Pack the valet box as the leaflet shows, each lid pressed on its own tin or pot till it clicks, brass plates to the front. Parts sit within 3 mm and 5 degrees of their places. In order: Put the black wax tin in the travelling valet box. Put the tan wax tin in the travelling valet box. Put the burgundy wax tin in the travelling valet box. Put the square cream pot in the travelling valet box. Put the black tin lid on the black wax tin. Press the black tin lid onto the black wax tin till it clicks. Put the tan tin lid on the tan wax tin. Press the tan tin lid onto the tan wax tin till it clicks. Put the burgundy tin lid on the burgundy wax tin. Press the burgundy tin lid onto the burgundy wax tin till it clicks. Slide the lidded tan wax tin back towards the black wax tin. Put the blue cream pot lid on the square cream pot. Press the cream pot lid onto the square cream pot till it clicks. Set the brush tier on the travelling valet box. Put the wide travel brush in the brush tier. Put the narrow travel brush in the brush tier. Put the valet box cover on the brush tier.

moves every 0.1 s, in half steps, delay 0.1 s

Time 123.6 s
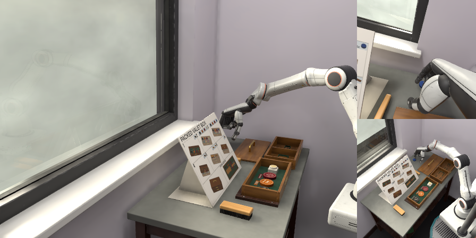C516 R561651696479594472419499559032t521530677i522604678m508562605r486557593l470555585e667561619

R443522583514518491500
R450526571512514493500
R462532555510512494500
R475534535509508498500
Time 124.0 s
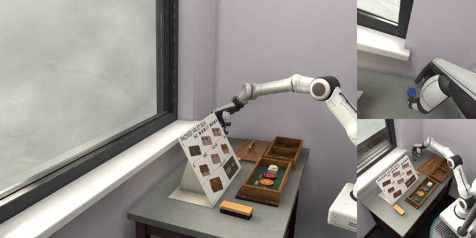C516 R551657714484597480426502567032t521530677i522604678m508562605r486557593l470555585e656574629

R486528517506504499500
R495514505
hold
hold
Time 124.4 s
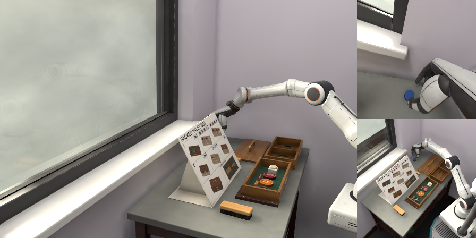C516 R548662717485597483428501569032t521530677i522604678m508562605r486557593l470555585e652580632

R503520497501502502500
R501542494
R502546492
R501536494502500500500
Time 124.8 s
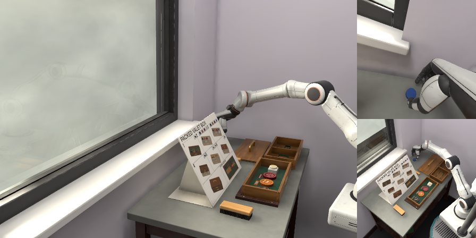C516 R548668717484597483428500570032t521530677i522604678m508562605r486557593l470555585e652579632

R502530499
R500528498
R500516498
hold
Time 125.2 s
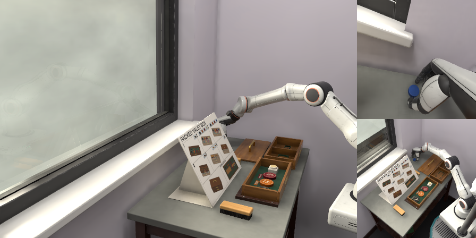C516 R548674716484597484428499570032t521529677i522604678m508562605r486557593l470555585e651581633

hold
Rt500505500i499494500
hold
Rt500505500i500493500
Rt500506500i500493500
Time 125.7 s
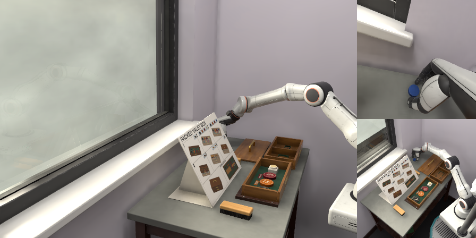C516 R548674716484597484428500570029t521531677i521600679m508562605r486557593l470555585e651581633

Rt500506499i500493499
Rt500507499i500493499
Rt500507500i500493500m500500501
Rt500502500i500499500
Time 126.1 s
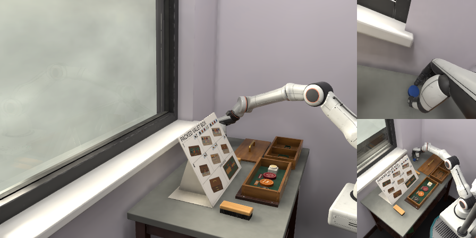C516 R548674716484597484428500570022t521533677i522593678m508562605r486557593l470555585e651581633

Rt500505499i500496499m500500498r500500498l500501498
Rt500506498m500499495r500500496l501501496
Rt500509499i500494499m500500495r500500496
Rm500500495r500500496l501501496
Rt500508499m500500495r500500496l500501497
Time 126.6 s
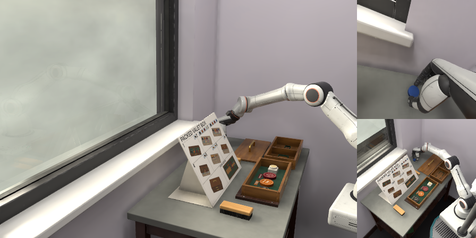C516 R548674716484597484428500570022t521533677i522592678m509561601r486557590l470556581e651581633

Rr500501496l500501497
Rm500501496l500501497
R502498499500500500500r500502498
hold
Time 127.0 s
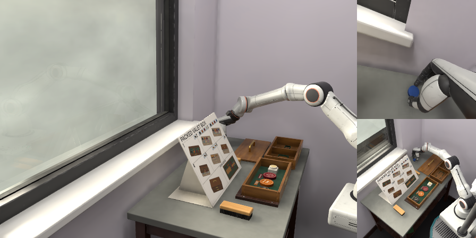C516 R548674716484597484428500570022t521534677i521591678m509562596r486558585l470557577e651581633

R500498500
hold
Rt500505499i500497499
Rt500501500i500499500
Rt500499500i500501500
Rt500498500i500501500
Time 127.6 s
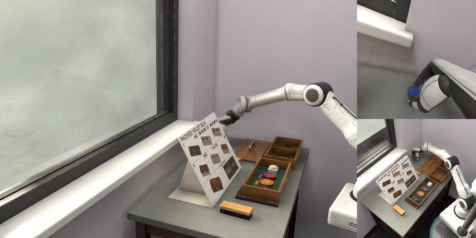C516 R548674716484597484428500570024t521533677i521593679m509563594r486559584l470558576e651581633

Rt500497500i500502500
Rt500497500i500503500
Rt500493500i500510500m500500503r500499503l500499502
Rt500491499i500510499m500499507r500500504l501498504
Rm500499507r499501505l501498504
Rt501497500i500502500m500498505r499500503l501498504
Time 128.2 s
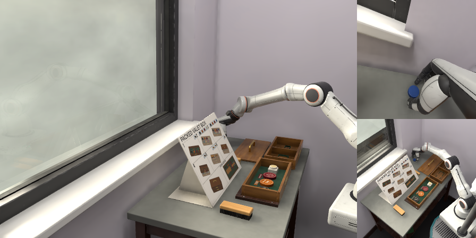C516 R548674716484597484428500570034t521526677i522602678m509562598r486559587l470557578e651581633

R502492499t501503500m500500503r500500503l500500502
R502480499t500506500m500501503l500500503
R502468500r500499502
R502462500r500499502l500500502
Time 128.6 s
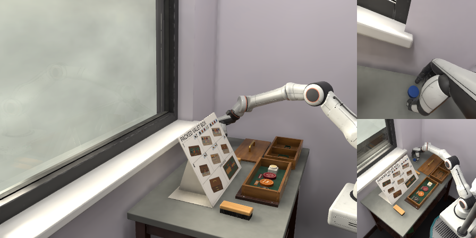C516 R548672716484597484428500570035t522526676i522604678m509561604r486559591l470555582e652580632

R502462499m500500501
R500462498r500499502
R500468500
R500482498
